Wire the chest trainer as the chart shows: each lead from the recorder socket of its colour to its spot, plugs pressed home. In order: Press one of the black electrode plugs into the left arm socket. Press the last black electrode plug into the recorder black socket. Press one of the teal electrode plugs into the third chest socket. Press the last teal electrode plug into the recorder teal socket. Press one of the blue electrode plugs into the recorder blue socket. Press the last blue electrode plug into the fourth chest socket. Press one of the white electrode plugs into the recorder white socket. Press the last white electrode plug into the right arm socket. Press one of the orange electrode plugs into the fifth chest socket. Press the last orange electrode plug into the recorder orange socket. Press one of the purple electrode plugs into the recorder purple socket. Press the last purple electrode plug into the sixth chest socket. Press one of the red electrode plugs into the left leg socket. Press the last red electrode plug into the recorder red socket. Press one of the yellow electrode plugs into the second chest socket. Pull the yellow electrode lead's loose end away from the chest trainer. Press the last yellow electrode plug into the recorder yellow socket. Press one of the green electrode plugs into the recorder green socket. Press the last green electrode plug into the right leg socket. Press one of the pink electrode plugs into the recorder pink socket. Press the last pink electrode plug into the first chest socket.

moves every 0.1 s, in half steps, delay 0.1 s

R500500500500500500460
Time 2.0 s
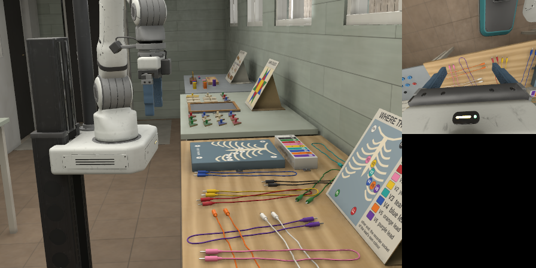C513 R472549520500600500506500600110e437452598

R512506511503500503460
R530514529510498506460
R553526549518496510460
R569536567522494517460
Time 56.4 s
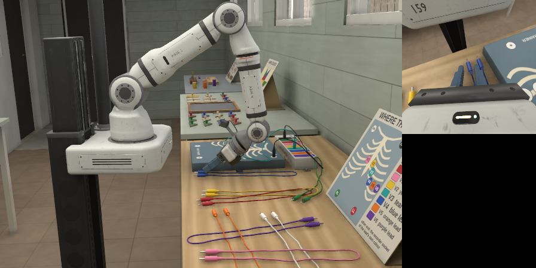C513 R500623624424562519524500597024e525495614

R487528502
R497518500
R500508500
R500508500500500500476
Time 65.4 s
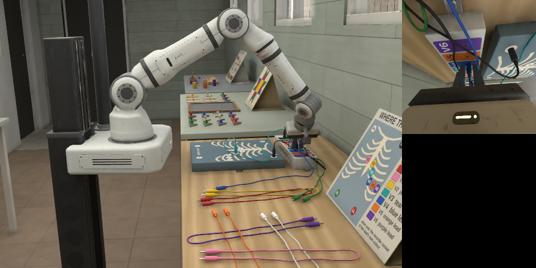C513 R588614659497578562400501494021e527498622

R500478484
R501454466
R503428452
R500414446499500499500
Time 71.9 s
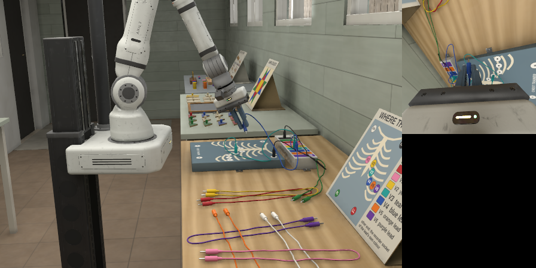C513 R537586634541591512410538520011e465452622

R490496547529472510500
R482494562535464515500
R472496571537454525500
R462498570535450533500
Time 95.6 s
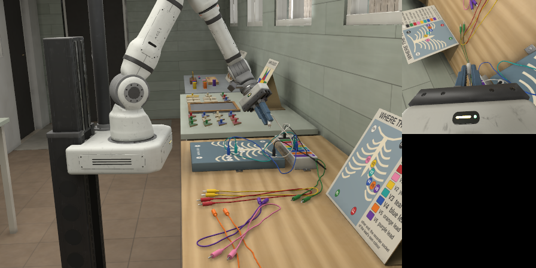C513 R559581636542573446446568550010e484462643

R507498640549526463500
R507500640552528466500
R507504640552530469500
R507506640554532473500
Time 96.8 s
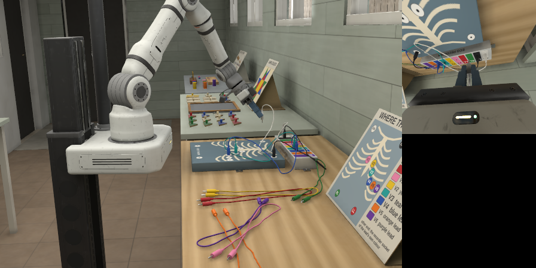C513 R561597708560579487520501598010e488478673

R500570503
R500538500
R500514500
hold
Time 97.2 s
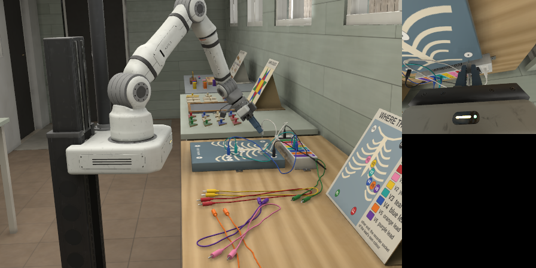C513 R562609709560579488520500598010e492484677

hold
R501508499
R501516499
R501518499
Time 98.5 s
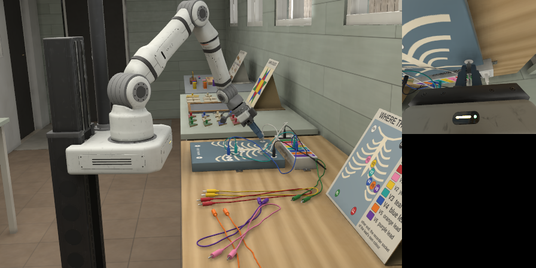C513 R562615708561579488520500598010e494488679

R500520500
R500520500
R500520500
hold
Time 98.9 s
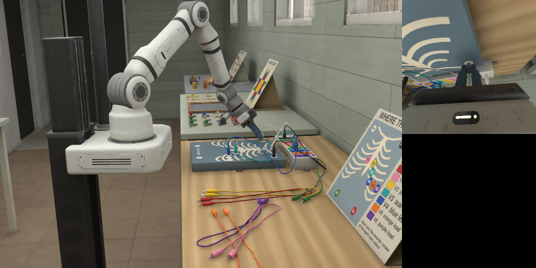C513 R562616708561578488520500598010e494489680

hold
R499506499
R499500499500500503510
hold
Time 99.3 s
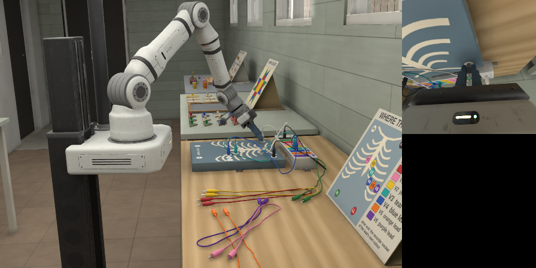C513 R562616708561578488520500598010e494489680

R499498499
hold
R499496501
R483478504
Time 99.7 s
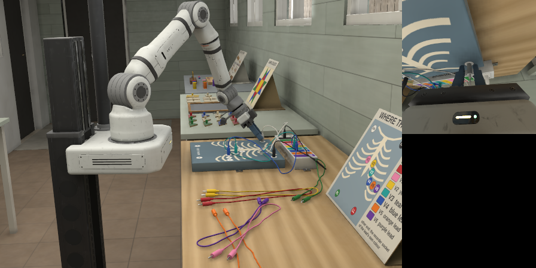C513 R562616708560579488520500598020e494489679

R468456506
R452432509
R449418503501500499500
R460410478499504499500
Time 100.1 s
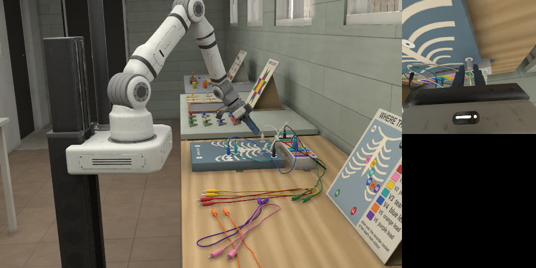C513 R555606710561579488520500598020e485479676

R477414442493508499500
R484444403482512505500
R483476378474516511500
R479498367468520517500
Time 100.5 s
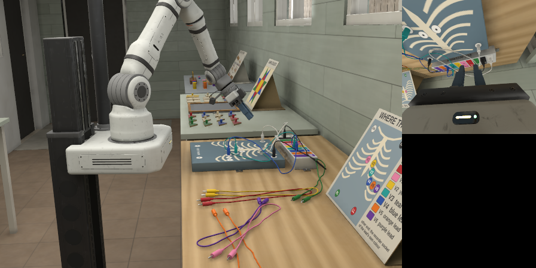C513 R549592696559578479525507597020e480469665

R478506365467522522500
R478506365467522525500
R476506364469524529500
R473506364472528531500
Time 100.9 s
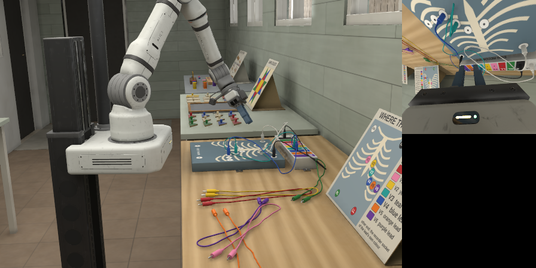C513 R545592669542579454535532588020e483467659

R472506366477532535500
R472506368481534537500
R471504370485538538500
R468504373492540539500
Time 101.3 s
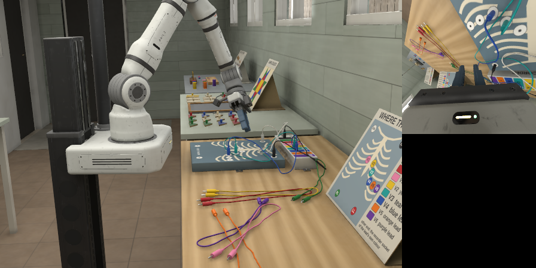C513 R539593642510577437542554573020e492468650

R468504376497544540500
R468504376502546540500
R470504380508550539500
R470504383516552536500
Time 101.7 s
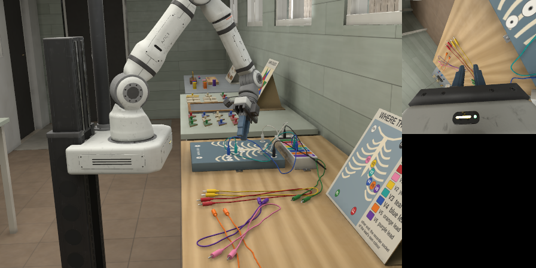C513 R533594617469574440546566559020e503472635

R470504386520552531500
R472504390527552527500
R475504392531554522500
R478504392536554516500
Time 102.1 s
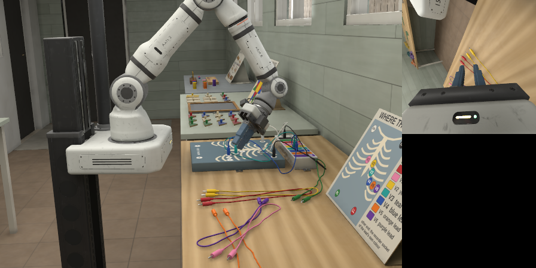C513 R527595593436572471552567552020e510477611

R481502392539552510500
R484502392541550502500
R486504392541548496500
R489504392542546489500
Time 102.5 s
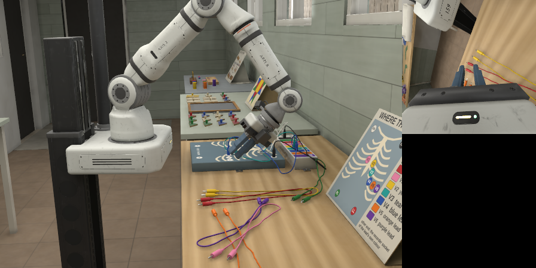C513 R523595571430569517568556548020e508484584

R492504391540542482500
R493506390538538475500
R493510390536536471500
R494522393535532467500
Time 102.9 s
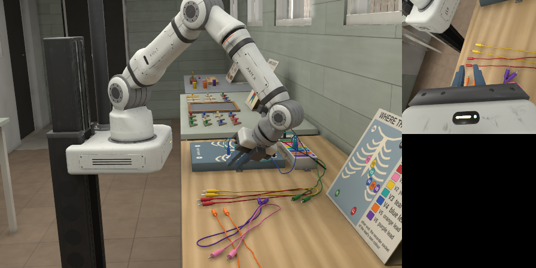C513 R521596548451567556587532538020e499494560

R494540401529526464500
R495564424522520469500
R497580449516514476500
R497580476508508485500
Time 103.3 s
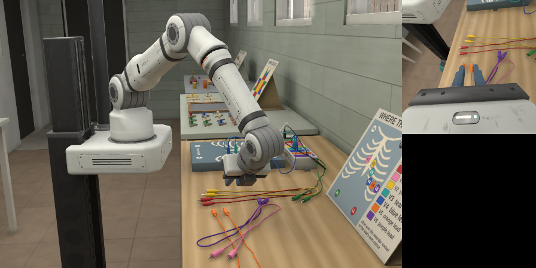C513 R520606530478562575597505525020e492510543

R498564493
R500536503
R500514503500500500500
hold
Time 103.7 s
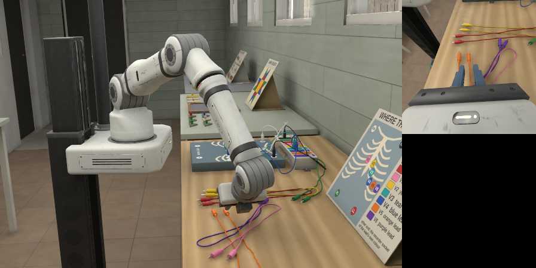C513 R519617528482561577597500523020e492516540

hold
R496506520
R490514542
R485522559
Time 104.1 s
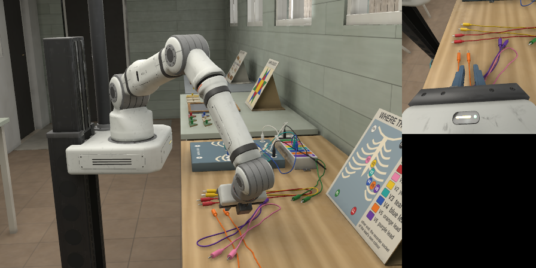C513 R519618531482561577597500523020e493515541

R485526562
R489532552500502500500
R493532532
R497526513
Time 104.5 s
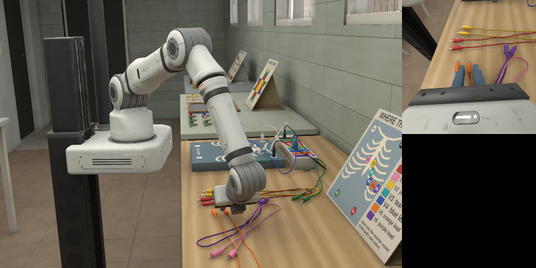C513 R516624542483561577598500522020e494513543

R499518504
hold
R500506500
R500506500500500500480
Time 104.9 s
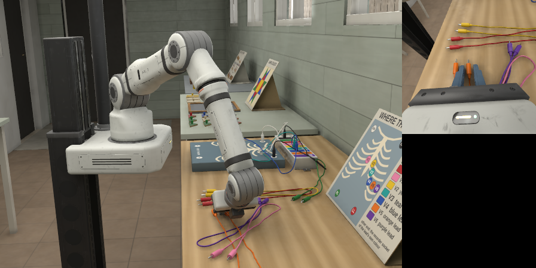C513 R516626543483561577598500522020e494514543

hold
hold
hold
hold
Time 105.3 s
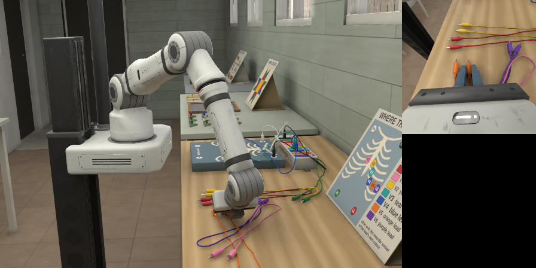C513 R516626543483561577598500522011e494514543

hold
hold
hold
R499478501
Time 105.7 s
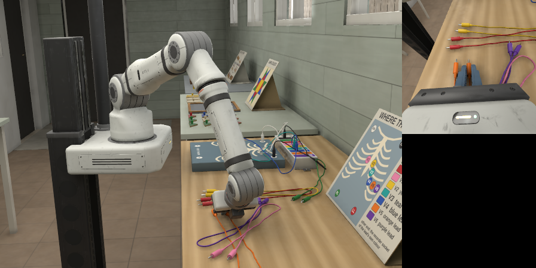C513 R516626543483561578598500522010e494514543

R500446503
R499408504501498499500
R499388510503494497500
R501378520505488488500
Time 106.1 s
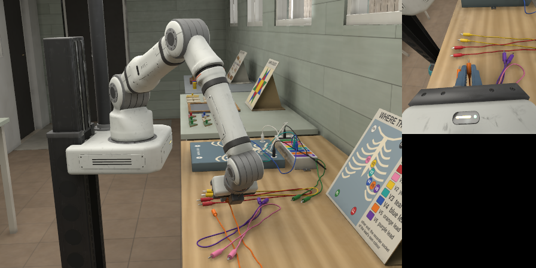C513 R516611544483561577597498523010e491502547

R502382537506480478500
R504408559508468467500
R506436575512458457500
R506460580513452452500
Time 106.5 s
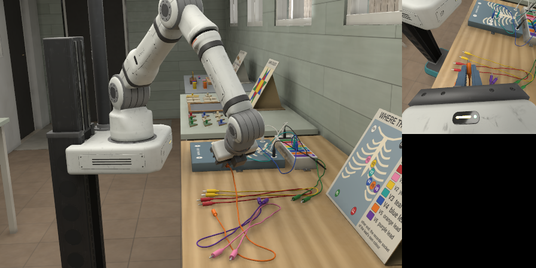C513 R517591554480562576587476542010e489485559

R506472580514450451500
R506478580513450452500
R506482580514450454500
R505484579514450454500
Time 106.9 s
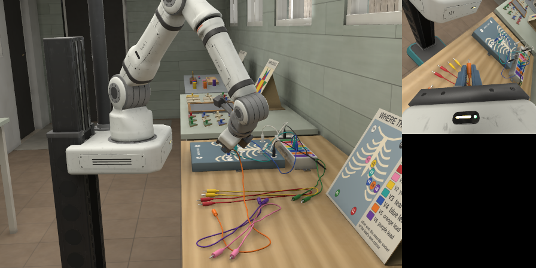C513 R518586571474562574555446564010e490477570

R505484576514450454500
R506486575514450454500
R506488575516448455500
R506490575516448455500
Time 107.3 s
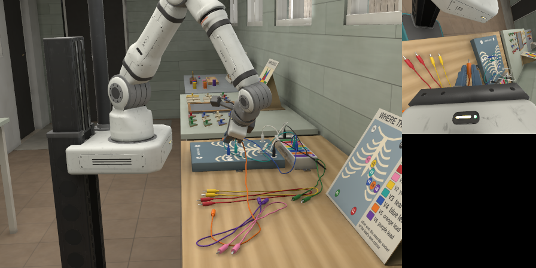C513 R519583587469564570509429569010e491472581

R506490572514448457500
R504492571516448458500
R504494571516446458500
R506496569517446459500
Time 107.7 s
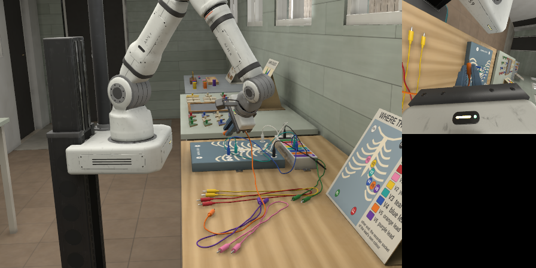C513 R521582602463567564462426556010e492468592

R506496569517446459500
R506498569519446461500
R504500568519444461500
R505500566519444463500
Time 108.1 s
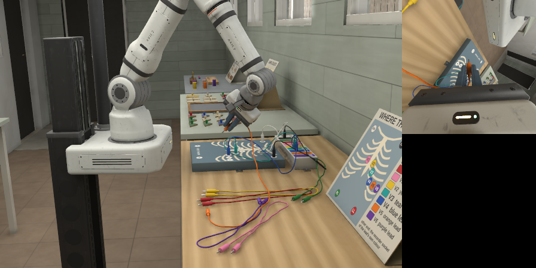C513 R522582616459570558426437524010e492465601

R505500566519444463500
R507502568521444465500
R505502566522444463500
R507504565522444466500
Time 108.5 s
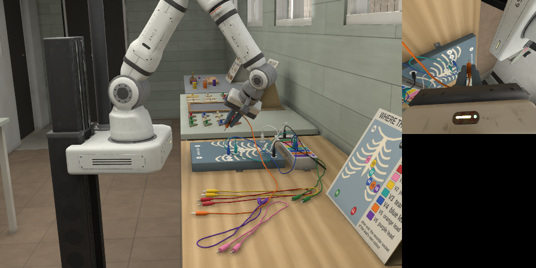C513 R523582630455574550411458483010e493464610

R507506565522444466500
R508510566524444467500
R507516565524444467500
R506540559522450472500
